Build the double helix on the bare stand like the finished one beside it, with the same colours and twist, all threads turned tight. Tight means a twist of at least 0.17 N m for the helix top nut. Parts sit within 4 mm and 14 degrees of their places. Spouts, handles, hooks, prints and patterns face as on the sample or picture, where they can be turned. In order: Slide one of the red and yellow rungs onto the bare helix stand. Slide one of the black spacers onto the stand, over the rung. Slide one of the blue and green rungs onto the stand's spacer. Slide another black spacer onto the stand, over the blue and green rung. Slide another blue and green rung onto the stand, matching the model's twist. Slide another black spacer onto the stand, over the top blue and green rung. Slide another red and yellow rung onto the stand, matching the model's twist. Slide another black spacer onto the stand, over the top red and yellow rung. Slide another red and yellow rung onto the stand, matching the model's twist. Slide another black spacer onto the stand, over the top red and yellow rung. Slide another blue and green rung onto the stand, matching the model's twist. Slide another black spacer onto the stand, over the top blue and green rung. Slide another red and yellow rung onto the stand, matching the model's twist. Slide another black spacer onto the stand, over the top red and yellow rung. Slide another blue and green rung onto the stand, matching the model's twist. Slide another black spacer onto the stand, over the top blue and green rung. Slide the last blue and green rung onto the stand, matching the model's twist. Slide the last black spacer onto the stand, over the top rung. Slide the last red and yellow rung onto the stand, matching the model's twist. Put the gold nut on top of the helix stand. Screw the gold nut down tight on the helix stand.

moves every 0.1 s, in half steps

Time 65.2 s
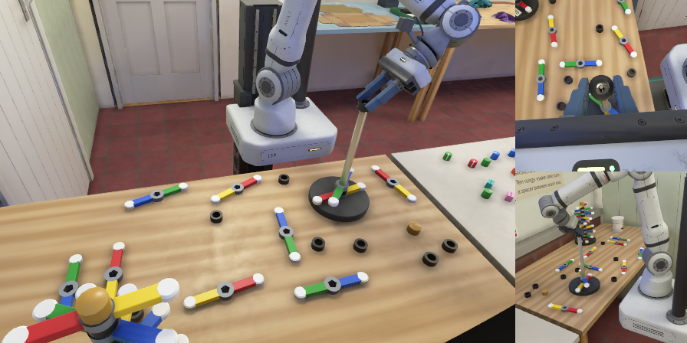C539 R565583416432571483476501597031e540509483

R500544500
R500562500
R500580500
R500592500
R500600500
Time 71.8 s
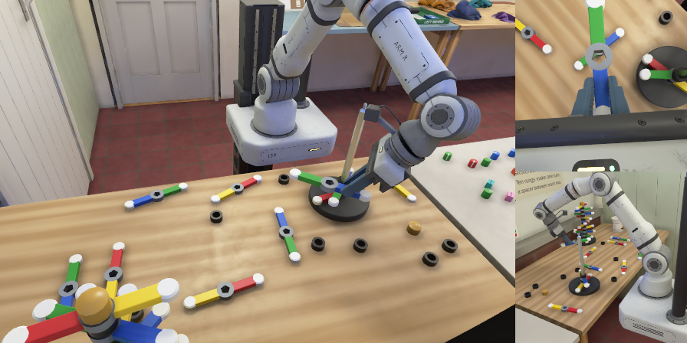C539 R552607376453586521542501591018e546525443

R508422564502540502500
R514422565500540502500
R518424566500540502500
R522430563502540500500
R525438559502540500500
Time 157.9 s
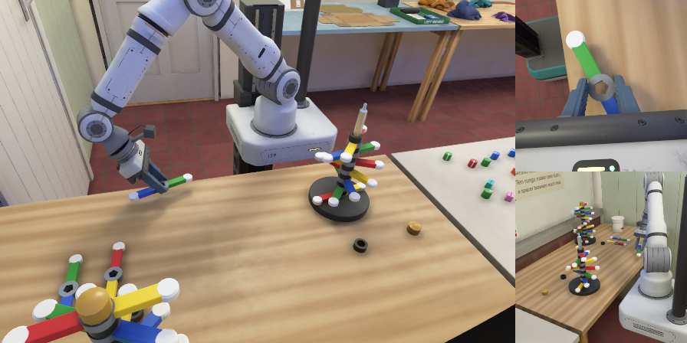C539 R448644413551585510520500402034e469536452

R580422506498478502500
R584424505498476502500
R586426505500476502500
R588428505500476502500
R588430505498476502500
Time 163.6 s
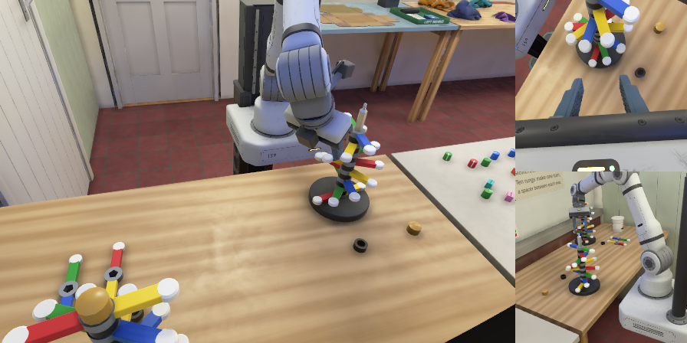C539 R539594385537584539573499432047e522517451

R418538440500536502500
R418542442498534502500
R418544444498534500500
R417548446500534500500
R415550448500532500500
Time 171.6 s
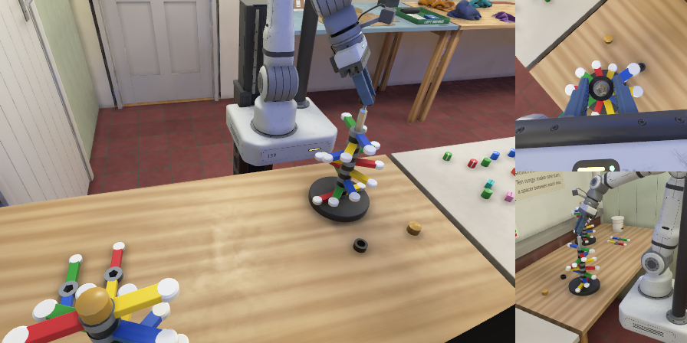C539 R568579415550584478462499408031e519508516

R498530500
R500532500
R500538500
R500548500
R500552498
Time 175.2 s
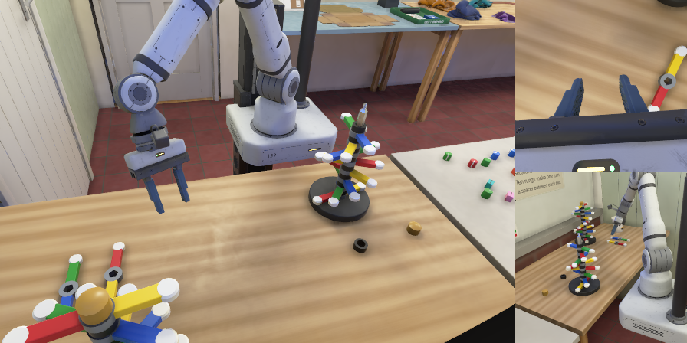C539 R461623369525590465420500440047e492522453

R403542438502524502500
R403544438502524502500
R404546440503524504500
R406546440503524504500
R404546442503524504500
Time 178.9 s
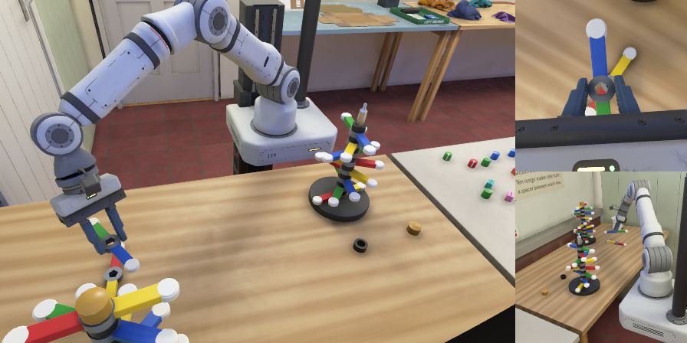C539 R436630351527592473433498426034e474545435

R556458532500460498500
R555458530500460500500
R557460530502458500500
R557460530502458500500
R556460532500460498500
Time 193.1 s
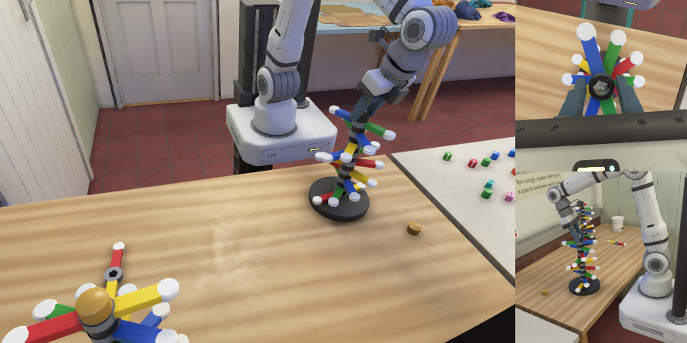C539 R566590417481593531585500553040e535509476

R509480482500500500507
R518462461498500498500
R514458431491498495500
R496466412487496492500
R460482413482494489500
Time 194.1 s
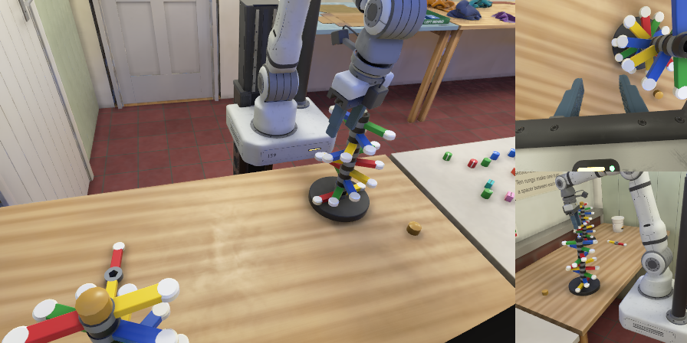C539 R545585390490598514581500559047e530510470

R394532470496494499500
R394534472
R396538470498498500500
R396542470500498500500
R398544471500498502500
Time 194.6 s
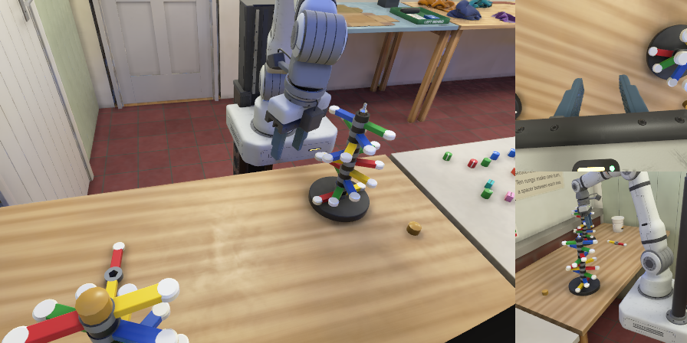C539 R517594382491599512579500562047e523512464

R400548469501498504500
R404550468503500504500
R404550468503500504500
R404552468505502505500
R404554468505502505500
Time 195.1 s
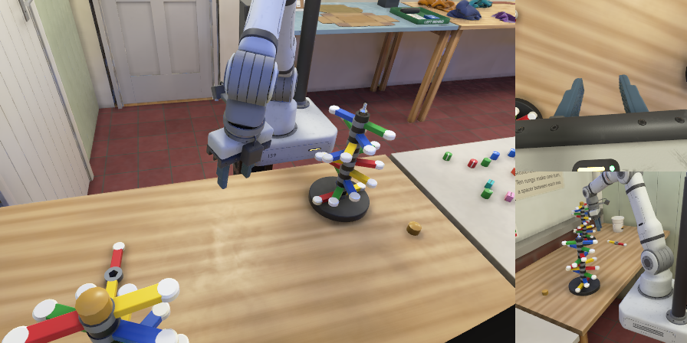C539 R494605374488598514578500562047e515518450

R406556466505502505500
R408556466505502505500
R408556468505502505500
R408556468505502505500
R408558466505504507500
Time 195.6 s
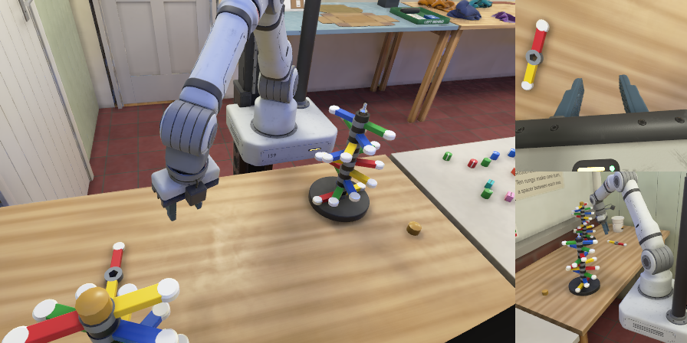C539 R467621364484597520580500560047e503531434

R408558466507504507500
R410560467507502505500
R410560467505502505500
R410558467505504507500
R412556467507504507500
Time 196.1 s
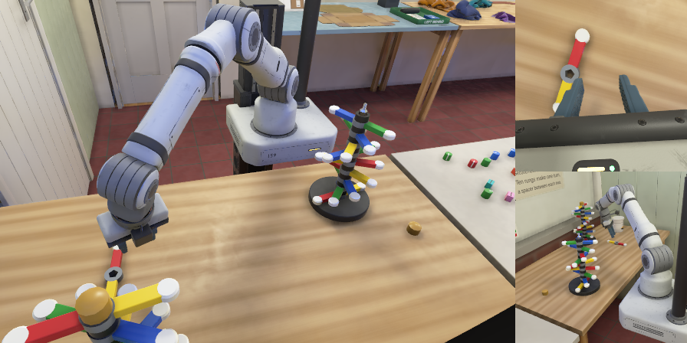C539 R444636356480594527582501558047e490551420

R425550471507502505500
R440540479505502503500
R468520489
R489506496
hold
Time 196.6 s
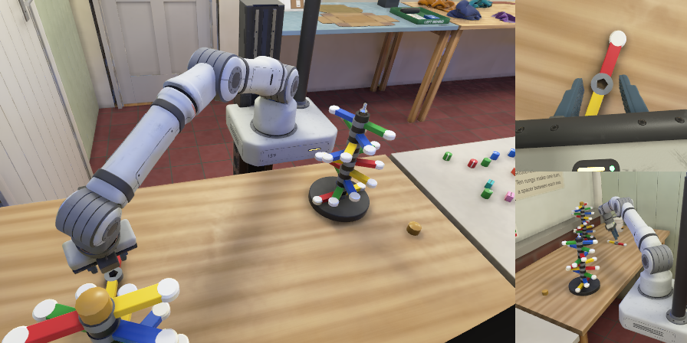C539 R431645351479593531583500556047e483568414

hold
R498524500
R498546500
R500552502
R500538500500500500486
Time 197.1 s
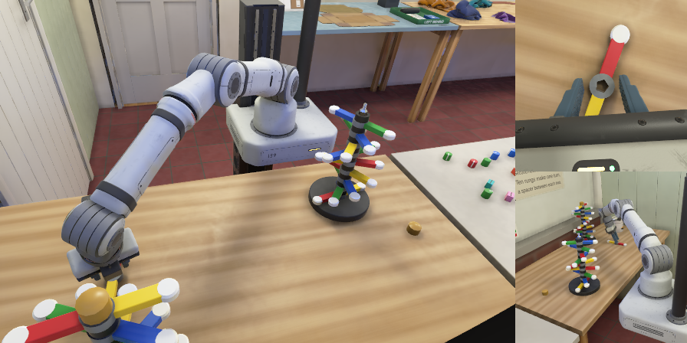C539 R431652351479593531583501556047e482571413

R500522502
R500510500
R500502500
R500502500498500500496
hold
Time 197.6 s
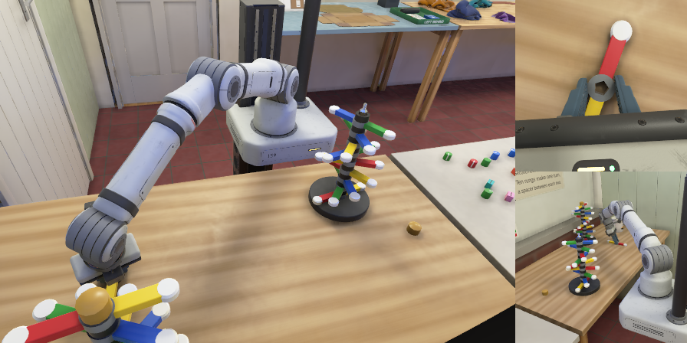C539 R431655351479593530583501556035e482572412

hold
R500502500500500500500
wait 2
R505476503498502500505
R512446510498508498500
R529420528493518495500
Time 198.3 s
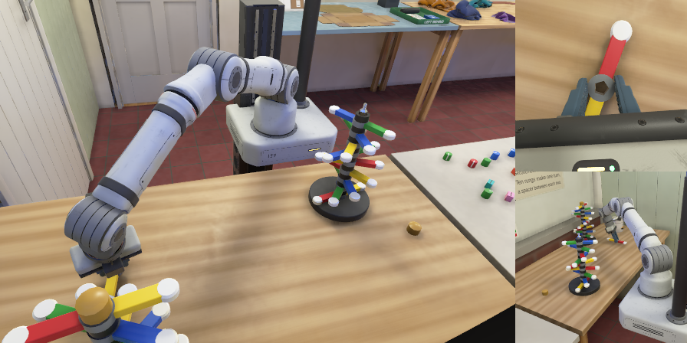C539 R433648352480593530585501553035e483568414

R547416543491528493500
R562414549489534494500
R570418550489538496500
R576424549491538495500
R580426546493538497500
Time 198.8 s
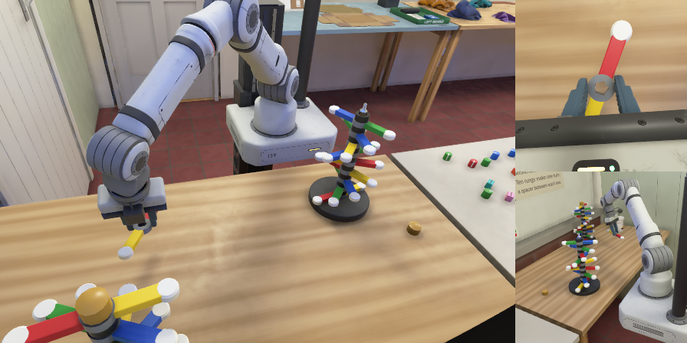C539 R450627365493597524597501524035e490542428

R584428544493538497500
R587430541496538499500
R591432538498538498500
R594434534500536498500
R596436532500536498500
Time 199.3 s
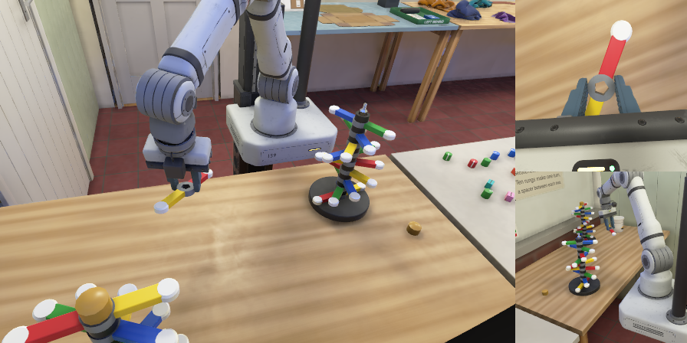C539 R473610375501598522600501491035e502525443

R596438532502536500500
R598438529502534500500
R599440527504534497500
R601442527504534497500
R601444527504534497500
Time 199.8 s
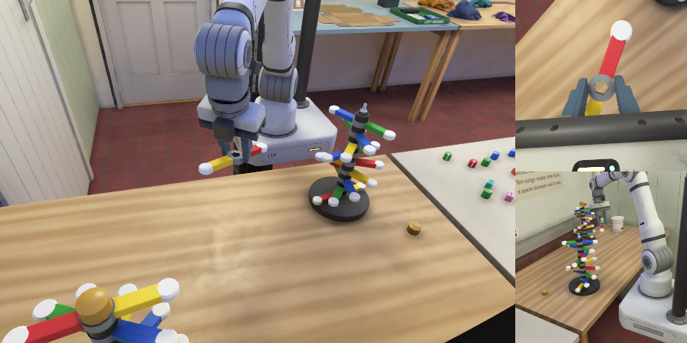C539 R495596382508597522593500464035e513516456

R603444526504534497500
R603446526505534495500
R603448526505534495500
R606448528505534495500
R608450530505534495500
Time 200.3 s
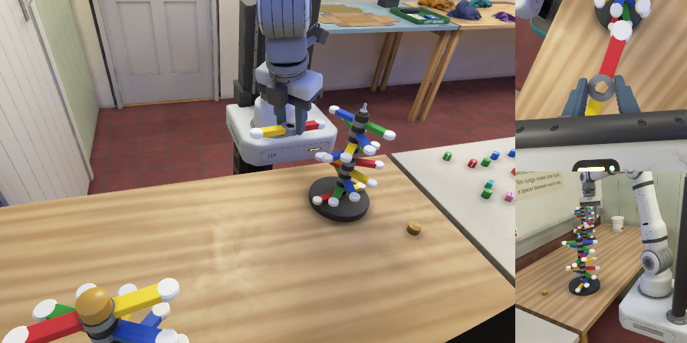C539 R525581390518596521576500435035e521511468

R606452530505534495500
R606458532505536493500
R607462536505538493500
R604470543503538493500
R601480549503540493500
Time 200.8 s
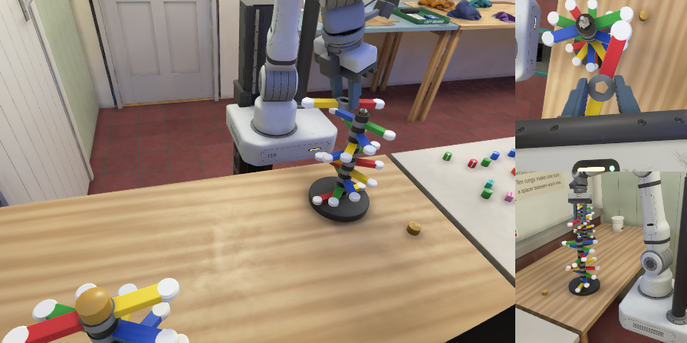C539 R552572400529594516551499414035e525508480

R591498563503540493500
R580514571503538493500
R559524566501532496500
R539528553500526498500
R519518529500514498500
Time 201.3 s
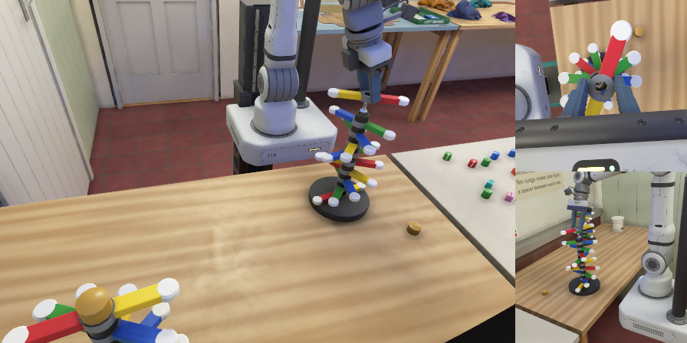C539 R568577416536593508524499403035e523506498

R506506511
hold
hold
R500506500
R498512500
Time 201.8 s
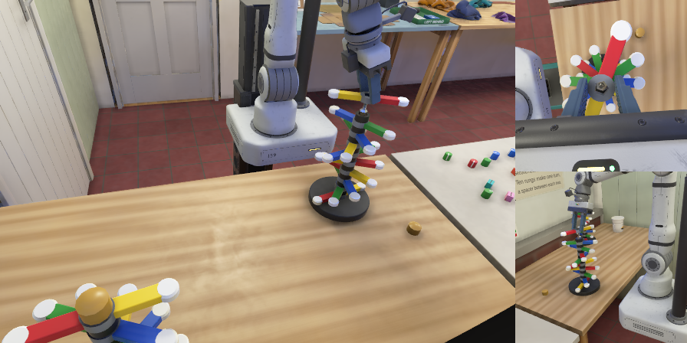C539 R568578416537593508524499403035e523506499

R498520500
R498526500
R500530500
R500530498
R500522500
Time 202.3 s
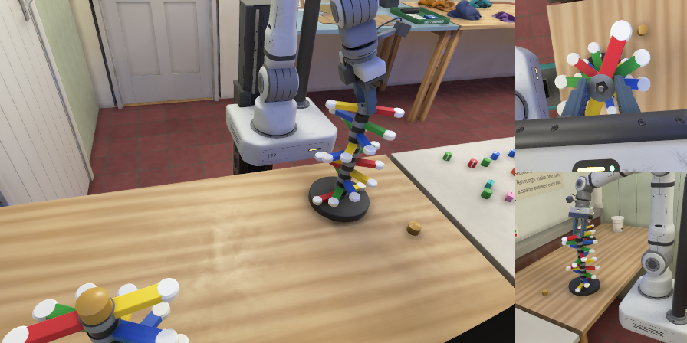C539 R568585416537593508524499403035e523506498

R500512500500500500510
R500504500500500500508
hold
hold
hold
hold
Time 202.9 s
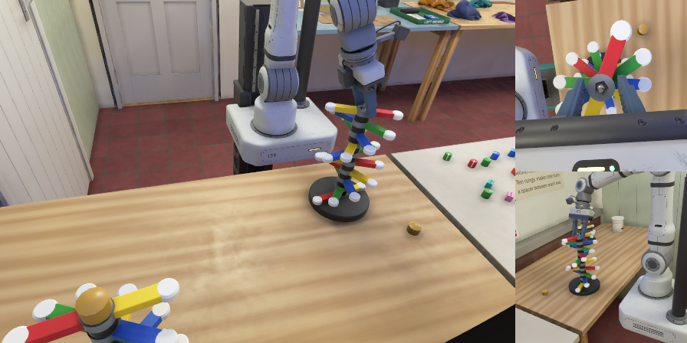C539 R568586416537593508524499403043e523506497

R483480495500500500504
R465462485
R466446461498494502500
R482444436499486506500
R511460415497480509500
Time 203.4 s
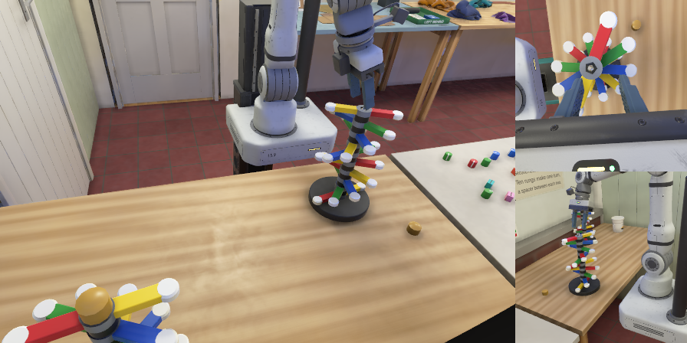C539 R562576409535593509529499404047e524506493

R534480408498478510500
R551498411498476510500
R562514417495474509500
R568532429493474509500
R570548443493476509500
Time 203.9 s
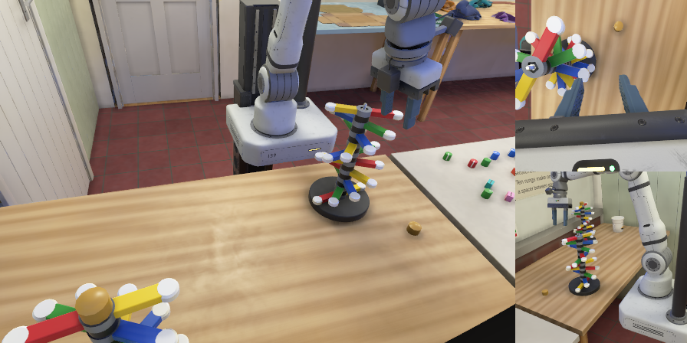C539 R575576387523596512549499413047e533511467

R570564459493478509500
R569576473493480507500
R563582486493482507500
R558588497495482507500
R553592504495482505500
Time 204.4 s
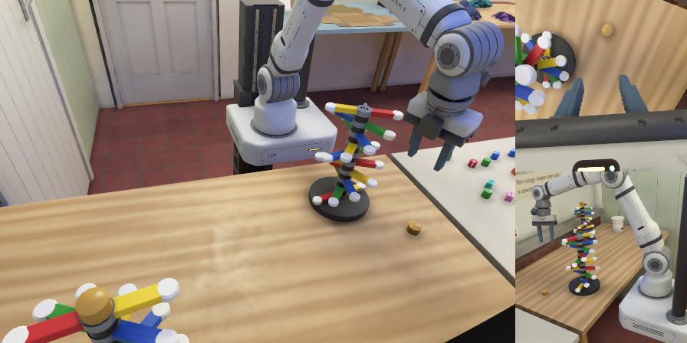C539 R592596380514598511564500423047e544518455

R550594510493482505500
R543594516493482505500
R541596518493482507500
R537598517493482507500
R536598521491482505500
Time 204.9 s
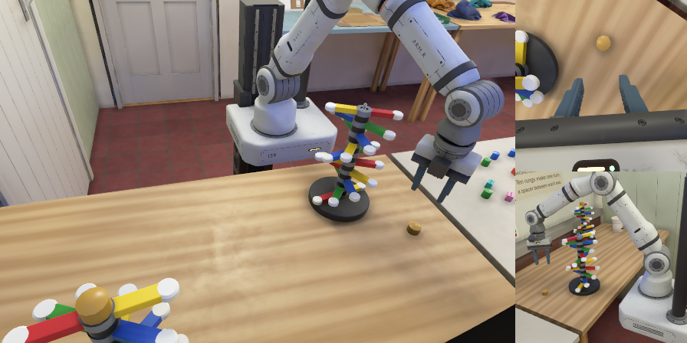C539 R604621384506600507576500435047e554524450

R530598524491482505500
R526596524491482505500
R523582519491482505500
R517564516493486505500
R508534511
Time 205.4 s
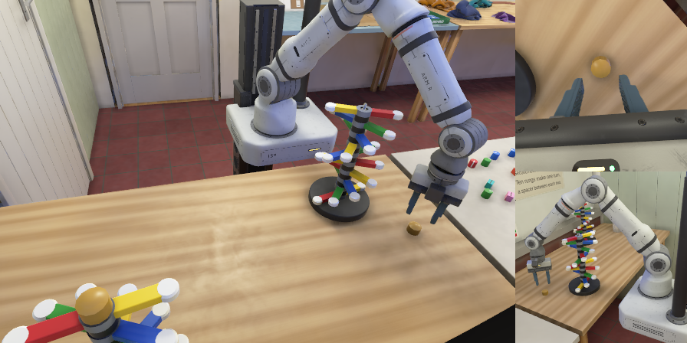C539 R611644389500600500585499447047e564530447

R503512504
R500500500
hold
R500500500500496500500
R500510500500482500500
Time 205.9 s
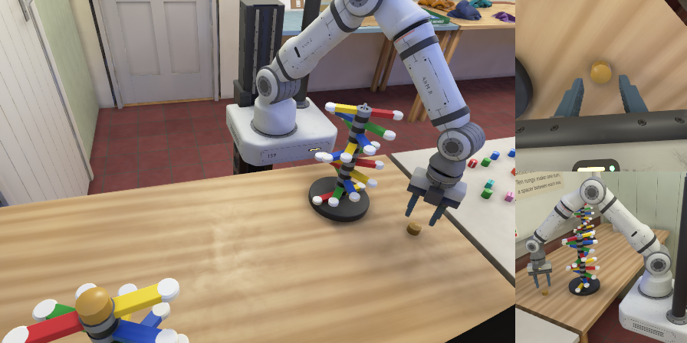C539 R611645389500600499586499449047e565530447

R500524500500470500500
R500534500500468500500
R500536500500472500500
R498534502500484500500
R498528500500494500481
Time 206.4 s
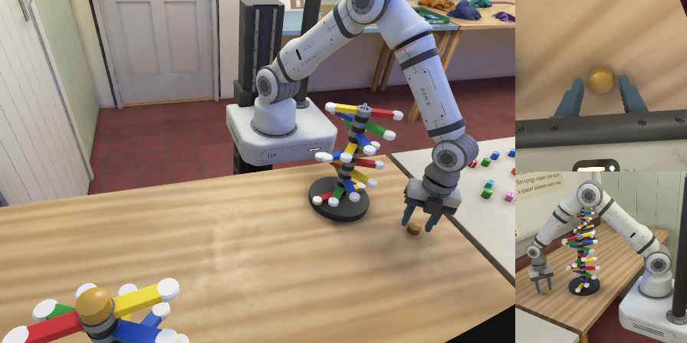C539 R611653389500600499595500470047e567534444

R500516500
R500508500
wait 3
R500502500500500500495
hold
hold
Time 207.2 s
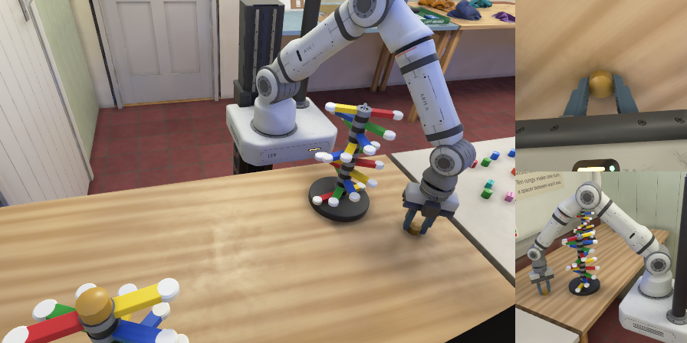C539 R611655389500600499596500470031e568535443

R500476500
R498446500
R496414501498496498500
R492398499498490500500
R488392498498484500500
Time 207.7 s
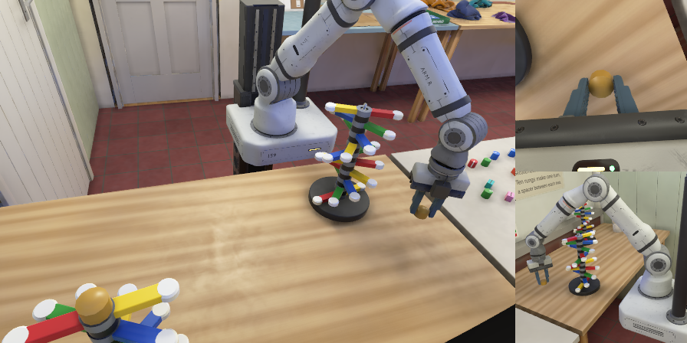C539 R610637389500600498597499475031e563528449

R485392496498482500500
R481392497498482500500
R480392499498480502500
R480394501496478503500
R478394501496478501500
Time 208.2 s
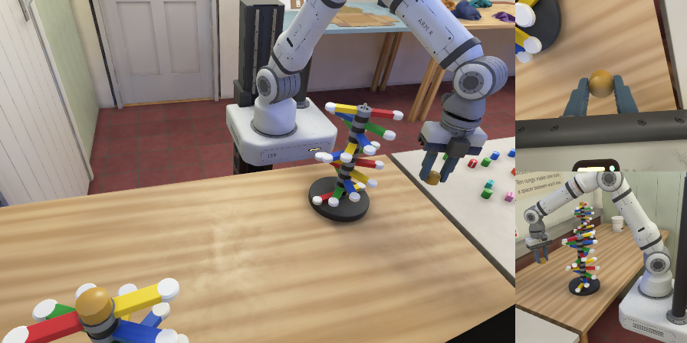C539 R605609389500600495600499493031e553519459

R475396506496480501500
R471396509496480501500
R464400516498480500500
R457404525498480500500
R445416537500480500500
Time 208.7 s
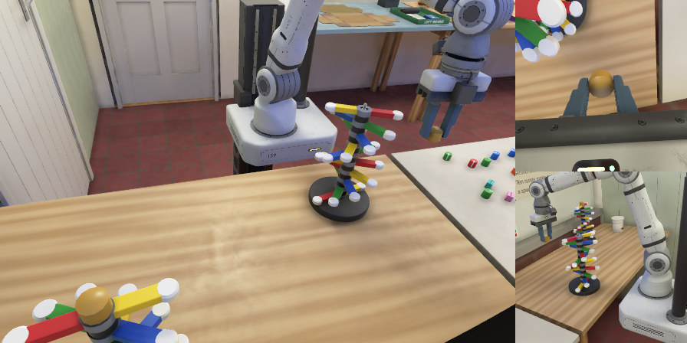C539 R595583393502600492599499511031e543512471

R436428546502480502500
R427442554504482501500
R422454559504482501500
R419462563507482503500
R421468565507484503500
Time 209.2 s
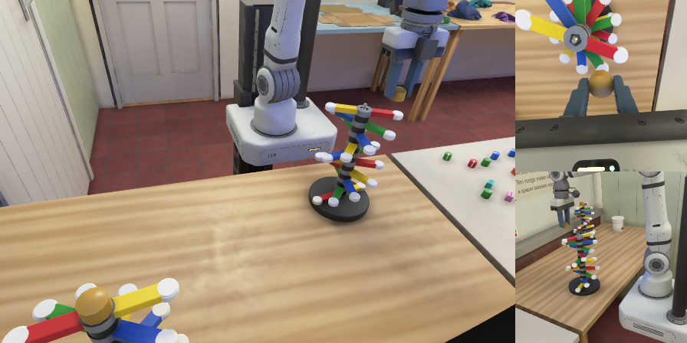C539 R578571407502600496596500526031e529507488

R432478555507486503500
R446484543504490501500
R469492525502494502500
hold
hold
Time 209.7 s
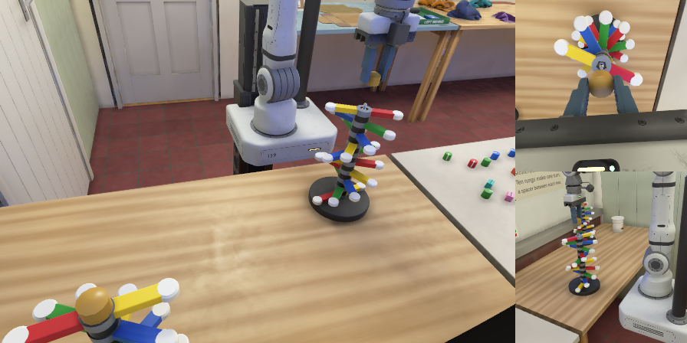C539 R566567416500600499594500534031e523506498

R502500498
R500502500
R500518500
R500538500
R500550500
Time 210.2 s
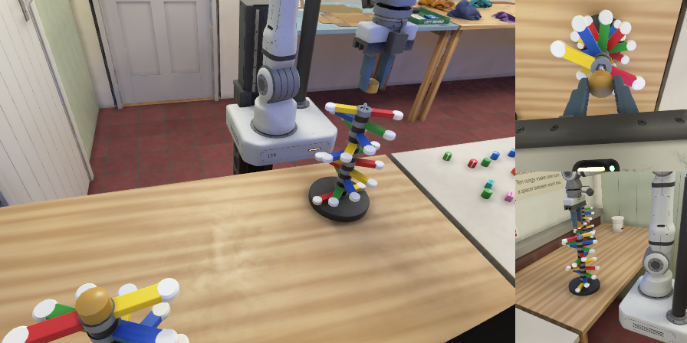C539 R566573416500600499594500534031e523506498

R500550500
R500540500
R500528500
R500518500
R500512500
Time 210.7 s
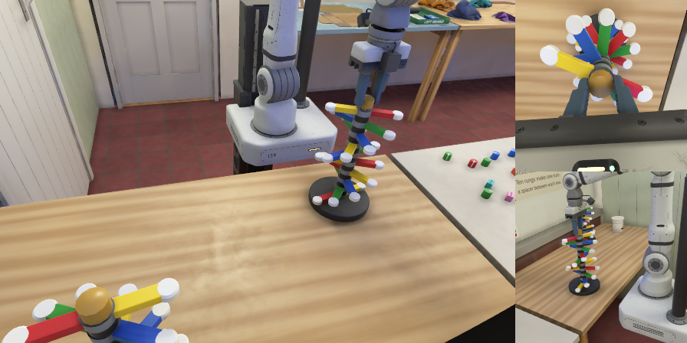C539 R566581416500600499594500534031e524506497

R500508500
hold
hold
R500502500500544500500
R500504500502590500500
R500504500500610500500
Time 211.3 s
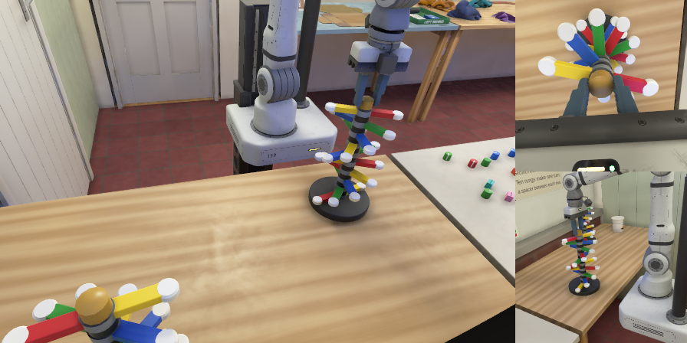C539 R566581416500600499600500504031e524506497

R500504500500612500500
R500504500500614498500
R500504500500614500500
R500504500500614500500
R500504500500612498500
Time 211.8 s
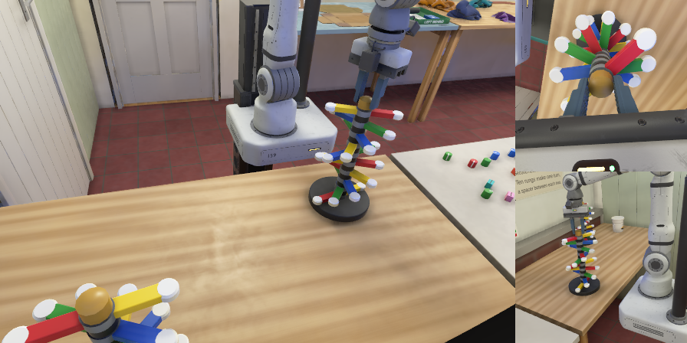C539 R566581416500600499558499418031e524506497

R500504500500612498500
R500504500500614500500
R500504500500614500500
R500504500500614500500
R502504500500614500500
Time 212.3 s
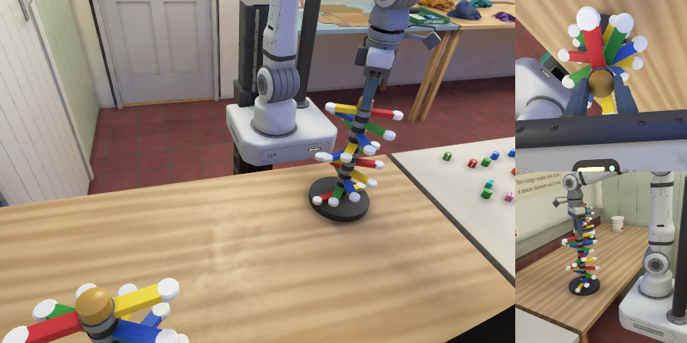C539 R566582416500600499462500408031e524506497

R502504500500606500510
R500504500500568500507
R500504498500528500500
hold
R500500500
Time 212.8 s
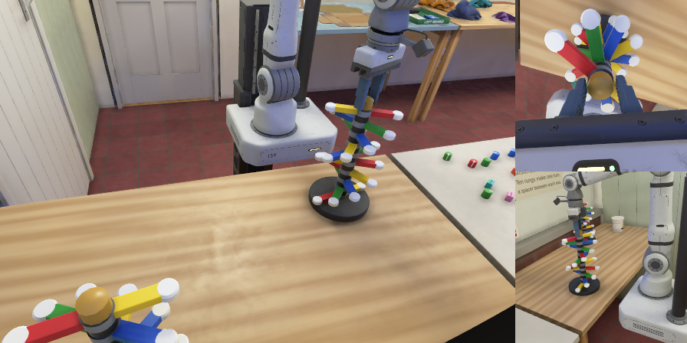C539 R566582416500600499422500438038e524506496

hold
hold
hold
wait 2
R500498500500454500500
R502498500500408500500
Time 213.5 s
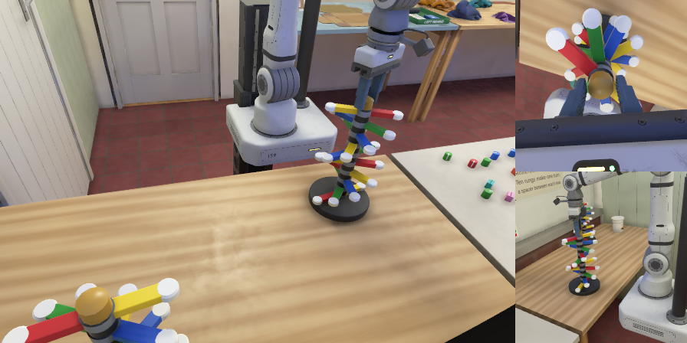C539 R566582416500600499423500436038e524506497

R502498500500386500500
R500498500500386500500
R498498500500386500500
R500498500500384500500
R500500500500384500500
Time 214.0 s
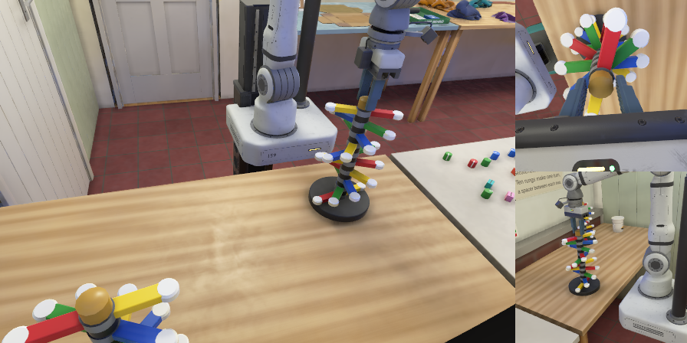C539 R566582416500600499524499403038e524506497

R500500500500384500500
R500500500500386500500
R500500500500386500500
R500500500500386500500
R500500500500384500500
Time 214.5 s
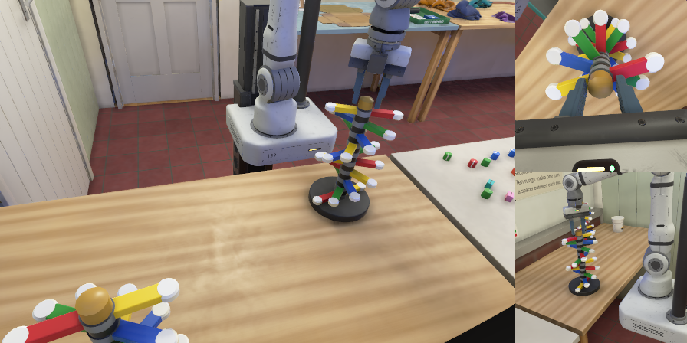C539 R566582416500600499595500470038e524506497

R500498500500384500500
R500500500500384500500
R500500500500386500500
R500500500500386500500
R500498500500384500500
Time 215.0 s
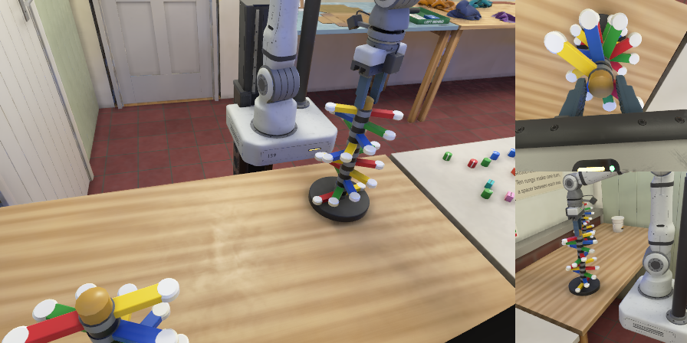C539 R566582416501600499574500567038e524506497

R500500500500384500500
R500500500500384500500
R500500500500386500500
R500500500500386500500
R500500500500384500500
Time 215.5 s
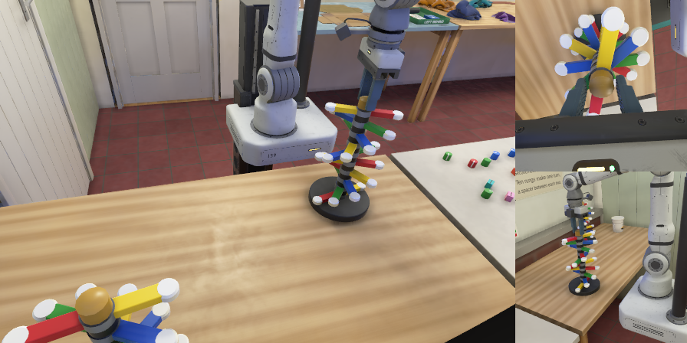C539 R566582416501600499481501598038e524506497

R500500500498384500500
R500500500498386500500
R498500500500386500500
R500500500500384500500
R500500500500384500500
